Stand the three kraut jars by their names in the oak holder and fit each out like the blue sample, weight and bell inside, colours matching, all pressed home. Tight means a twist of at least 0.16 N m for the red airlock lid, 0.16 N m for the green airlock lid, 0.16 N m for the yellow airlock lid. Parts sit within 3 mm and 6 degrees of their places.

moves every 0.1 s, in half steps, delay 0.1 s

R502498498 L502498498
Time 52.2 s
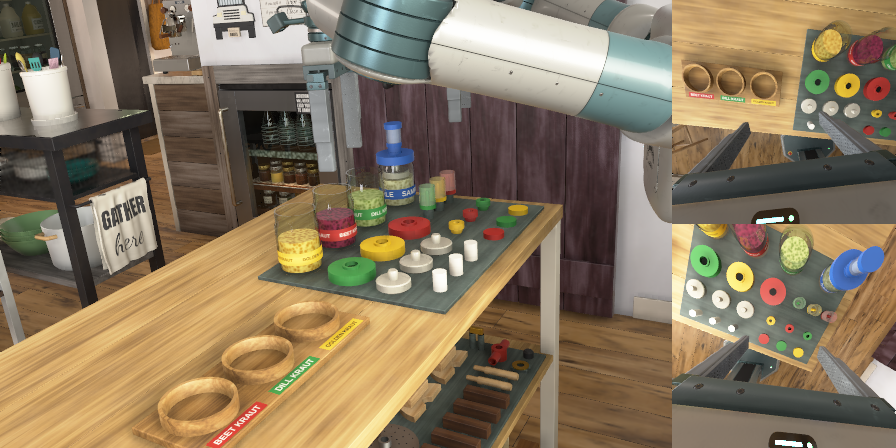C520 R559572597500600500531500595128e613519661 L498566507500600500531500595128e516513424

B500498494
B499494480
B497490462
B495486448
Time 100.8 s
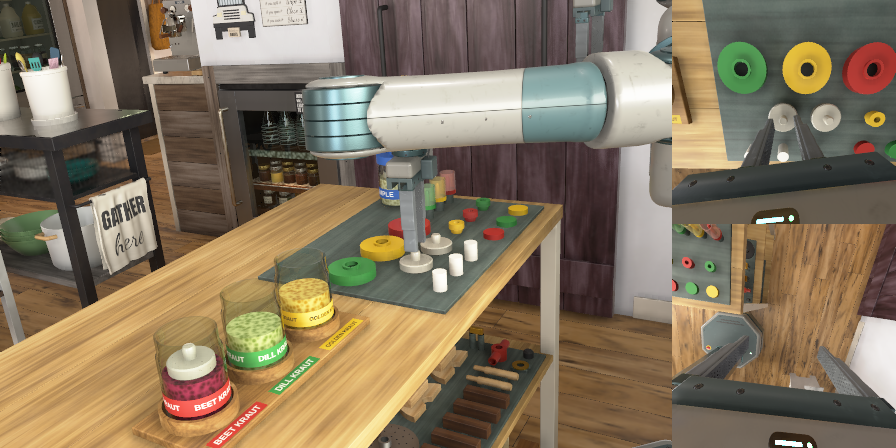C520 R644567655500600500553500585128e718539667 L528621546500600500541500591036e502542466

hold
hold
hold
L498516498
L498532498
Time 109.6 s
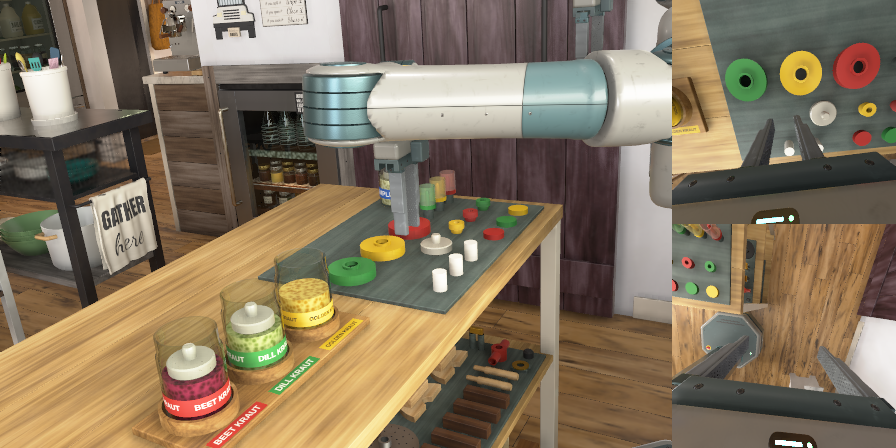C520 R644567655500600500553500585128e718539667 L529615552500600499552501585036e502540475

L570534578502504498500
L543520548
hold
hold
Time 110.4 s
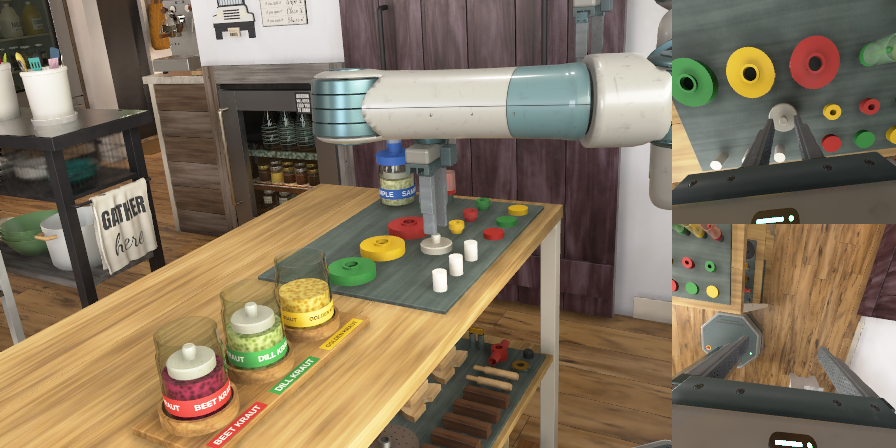C520 R644567655500600500553500585128e718539667 L540621565500600500554500584036e503543488

hold
L499500496
hold
hold
hold
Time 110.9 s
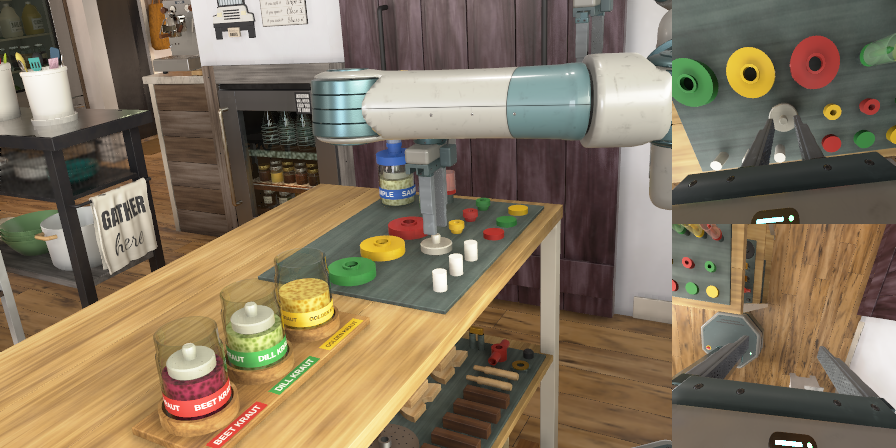C520 R644567655500600500553500585128e718539667 L539621565500600500554500584036e503543488

L501514496
L499530496
L499534496
L498526498
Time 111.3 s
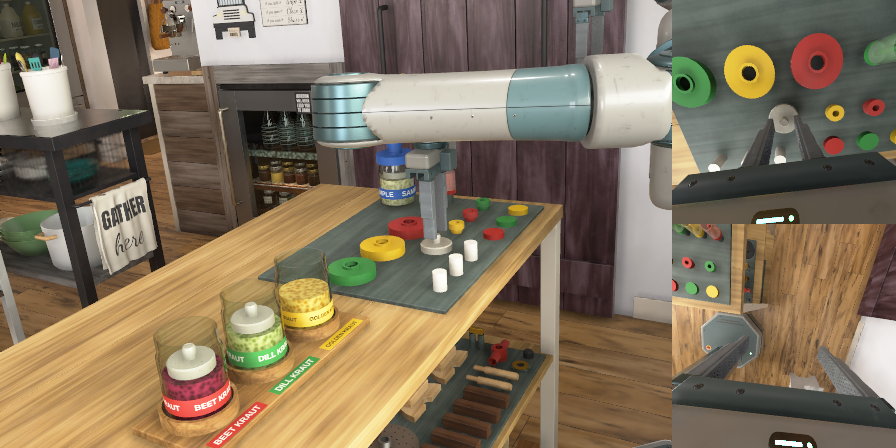C520 R644567655500600500553500585128e718539667 L539625564500600500554500584036e503546488

L500514498
L502506498500500500472
hold
hold
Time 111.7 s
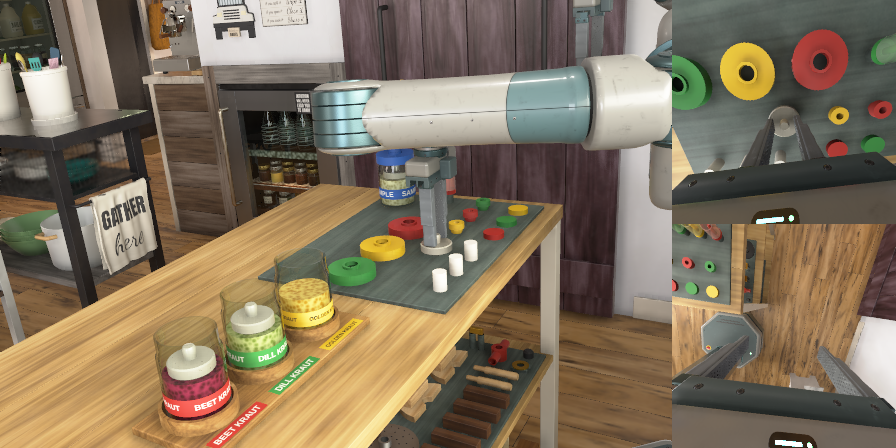C520 R644567655500600500553500585128e718539667 L539627564500600500554500584036e503547488

hold
hold
hold
L501494496
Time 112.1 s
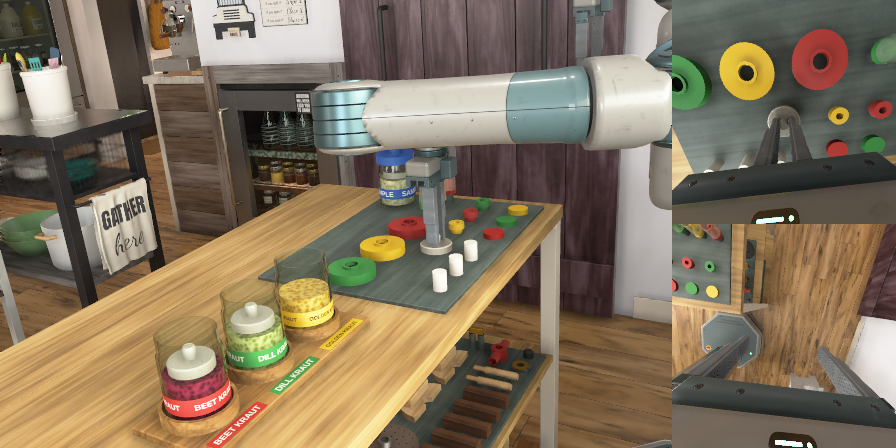C520 R644567655500600500553500585128e718539667 L539627564500600500554500584016e503547488

L499466496
L496432491
L486392481
L472366466e499420455
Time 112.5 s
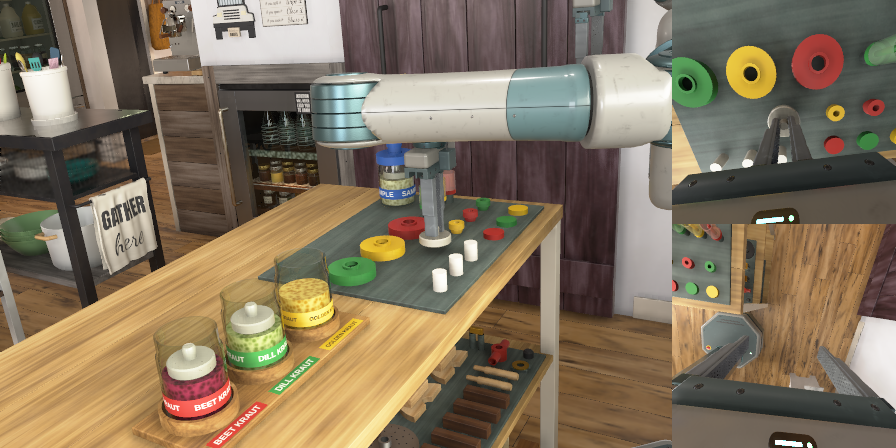C520 R644567655500600500553500585128e718539667 L538618563500600500554500584016e503542486

L454362444e499418426
L436372424e501430406
L420396404e502452382
L406418391e506468371
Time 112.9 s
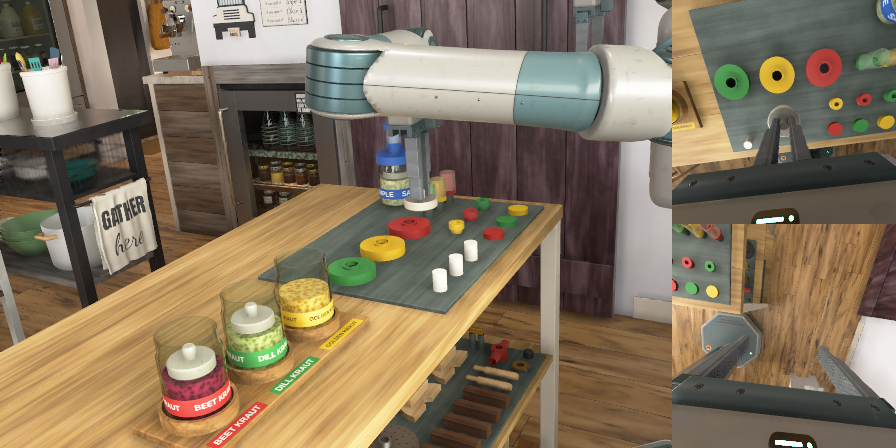C520 R644567655500600500553500585128e718539667 L529596552500600500554500584016e503529471

L398442383
L395462376
L393478374
L391488373e525514381
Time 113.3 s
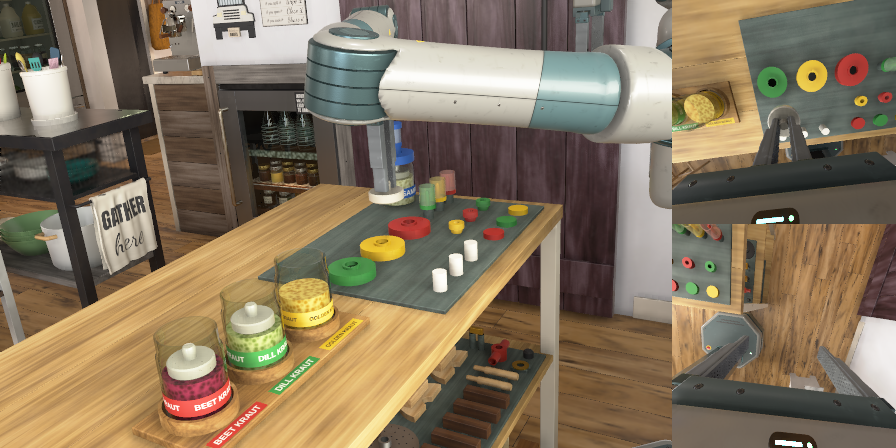C520 R644567655500600500553500585128e718539667 L511589532501600500554499584016e505529447

L390494371
L390498371
L390504371
L393512376
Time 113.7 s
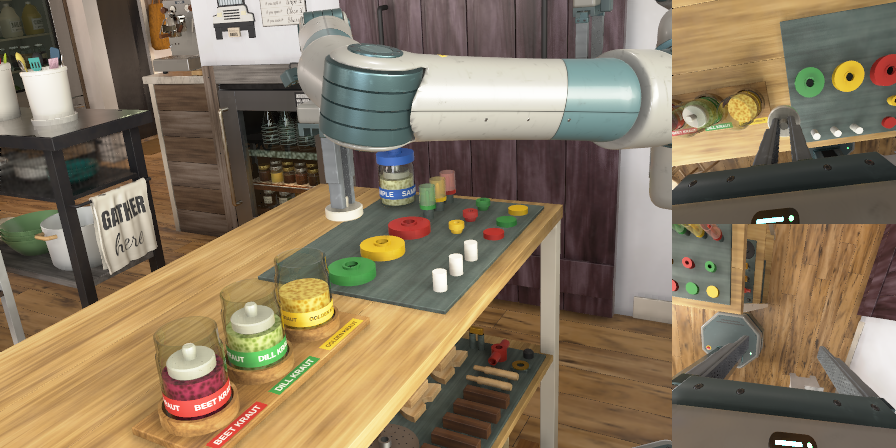C520 R644567655500600500553500585128e718539667 L492588511501600501554499584016e510533428

L409524396e525520438
L431530418
L459526451
hold
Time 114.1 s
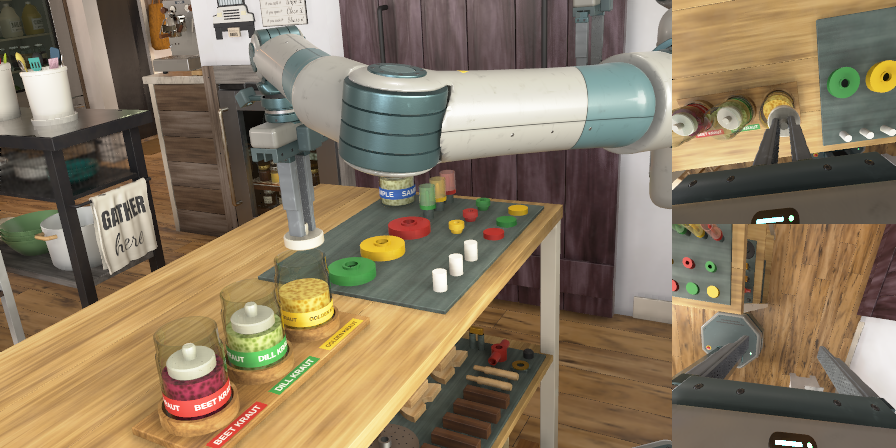C520 R644567655500600500553500585128e718539667 L479593496501600500554499584016e514536419

hold
L500498500500500502500
hold
hold
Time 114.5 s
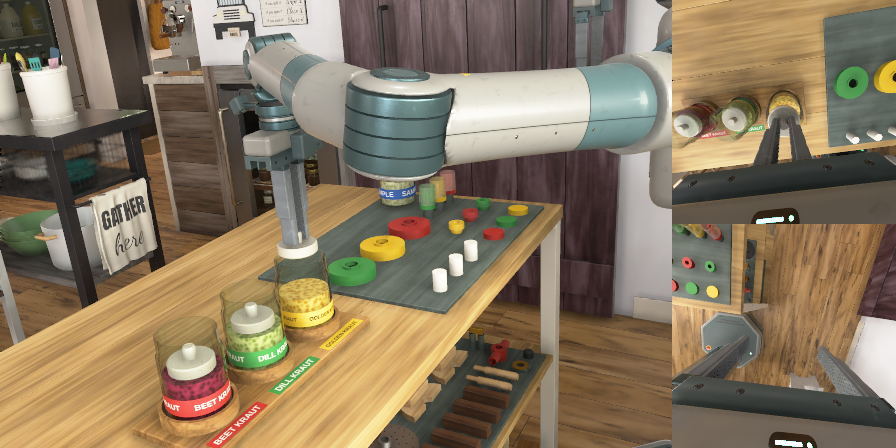C520 R644567655500600500553500585128e718539667 L478593495500600500554500584016e514536419

L502504500
L502514500
L502534500
L500552498
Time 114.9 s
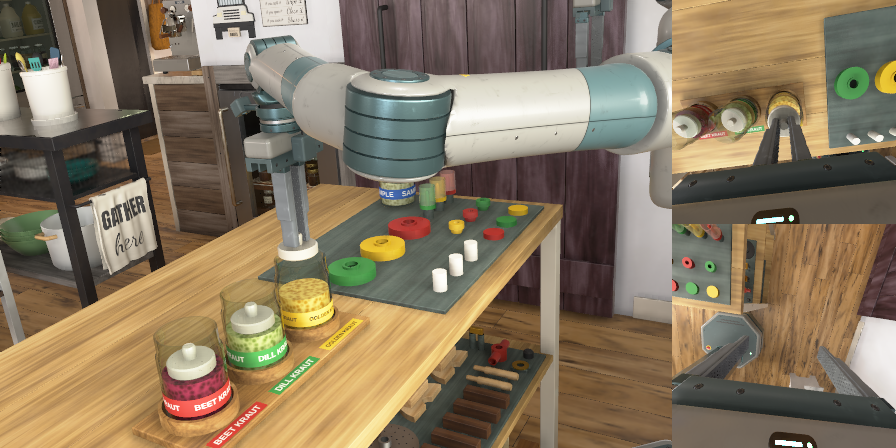C520 R644567655500600500553500585128e718539667 L478596495500600500554500584016e514537419

L500564498
L502564498
L502552498
L502536498
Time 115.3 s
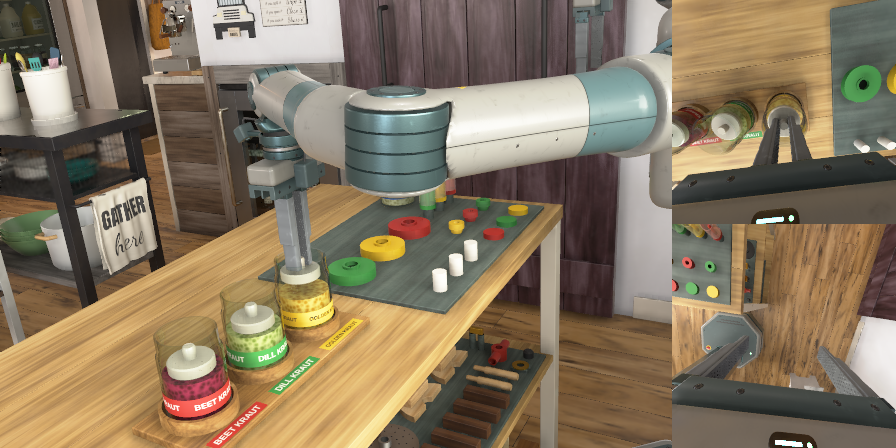C520 R644567655500600500553500585128e718539667 L478607495500600500554500584016e514541418

L502520498
L502510498
hold
L502500498500500500512
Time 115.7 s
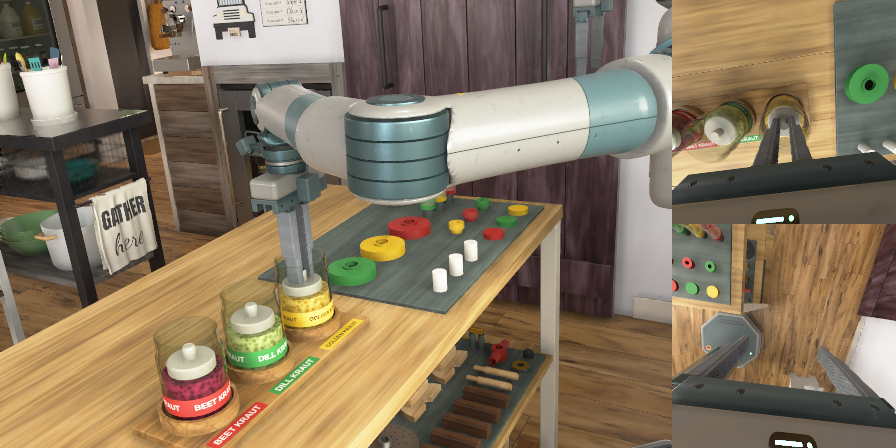C520 R644567655500600500553500585128e718539667 L478609495500600500554500584016e514542418

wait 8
L502498500
hold
hold
hold
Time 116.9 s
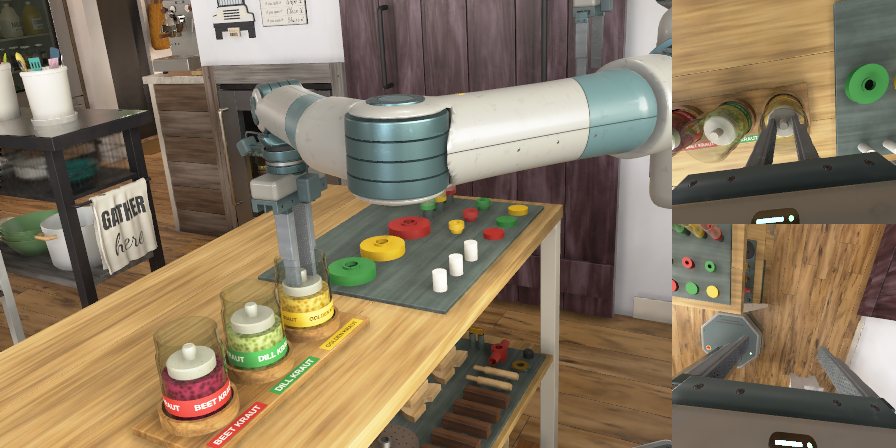C520 R644567655500600500553500585128e718539667 L478610496500600500554500584028e514542418

L500468498
L502432498
L504390503e498456512
L510368512500498500500e496446518
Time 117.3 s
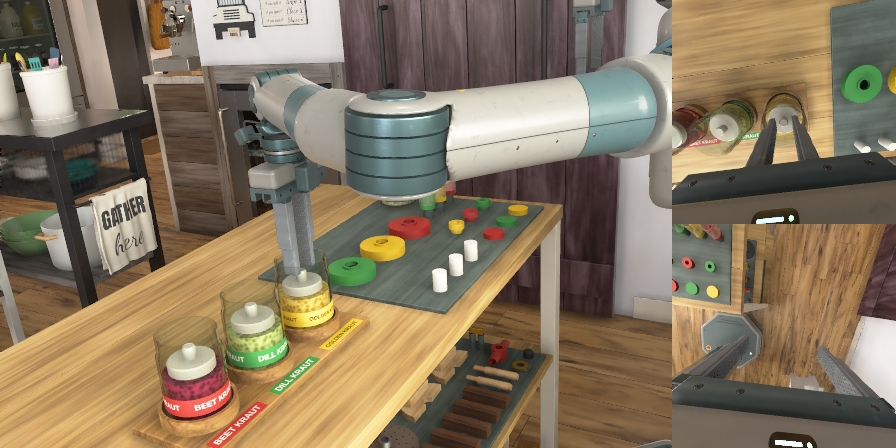C520 R644567655500600500553500585128e718539667 L478601496500600500554500584028e514539418

L527380546500482500500e485446544
L545414581500460500540e476450567
L559468610500432500540e471456582
L565510620500412500540
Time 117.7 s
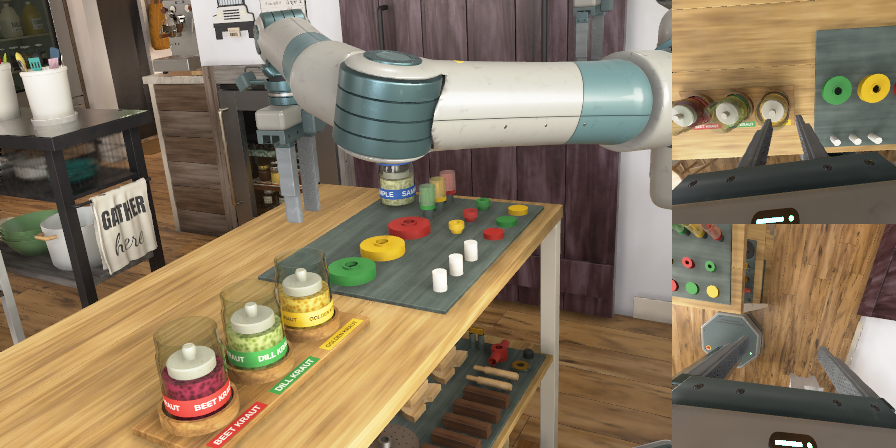C520 R644567655500600500553500585128e718539667 L484585507500600500536500593068e511530427

L567538622500400500536
L567548620500394498500
L567552620502392498500
L568552624502390500500e476498616
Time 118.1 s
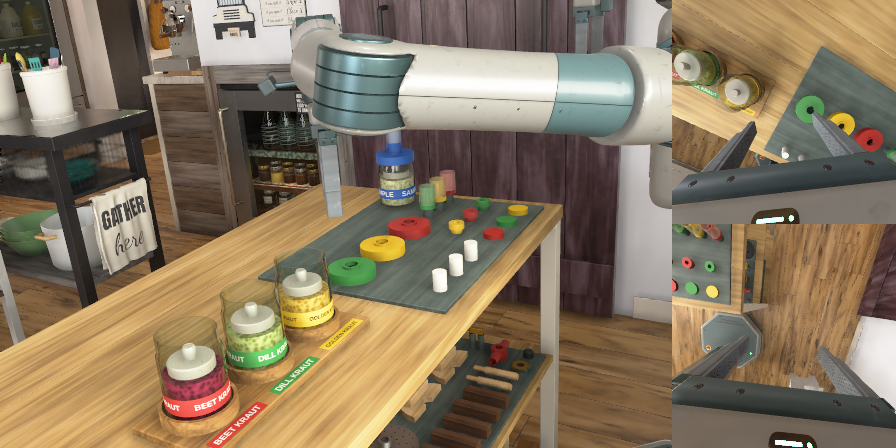C520 R644567655500600500553500585128e718539667 L495592528500600499477501597104e506529444

L570554627502388500500e480498625
L571556631502386500500e485500632
L571556631502384500500
L573558631502382500500
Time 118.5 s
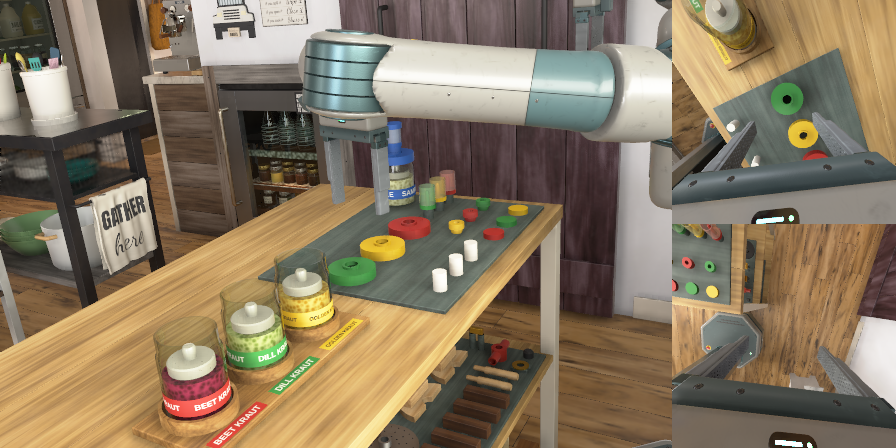C520 R644567655500600500553500585128e718539667 L507602550500600499422500563104e503529466

L573556631502382500500
L573556633504382501500
L571558633504382501500e522520641
L571560631502382500500
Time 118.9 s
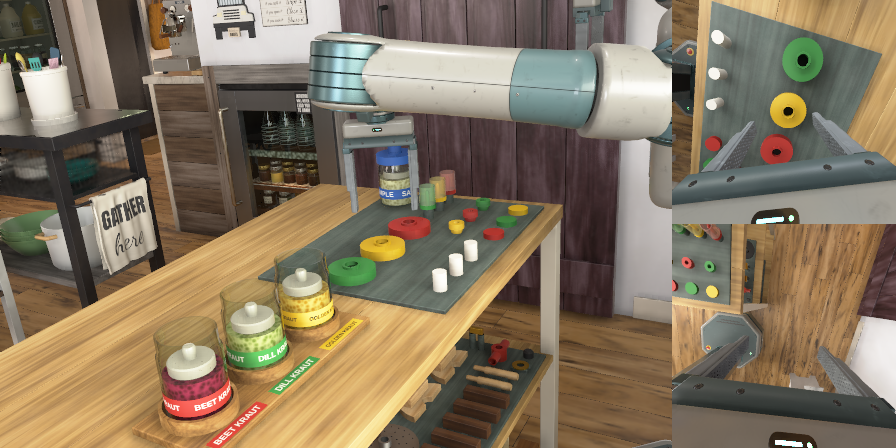C520 R644567655500600500553500585128e718539667 L519612573500600499400500499104e505532490

L564558617502392500500
L554558595502410500500
L536544563502438500500
L518526532502466500500
